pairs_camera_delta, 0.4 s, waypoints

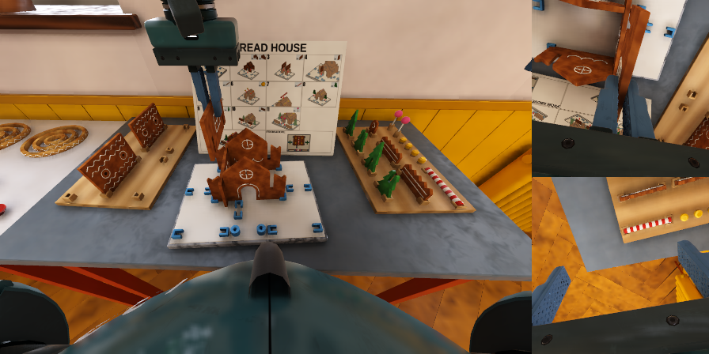R 397 -124 214, -1 69 72, 1 -72 69, 110. L -96 -123 318, -1 68 73, -100 0 -1, 7. Base. Head 1 47. Camera 358, 0 -69 -73

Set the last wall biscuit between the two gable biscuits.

R: position x=+0 y=+0 z=+0 | L: position x=+89 y=+0 z=-9 rotation rx=+0.0 ry=-0.7 rz=-1.3 grip=+1 | head pan=+0.1 tilt=-0.1
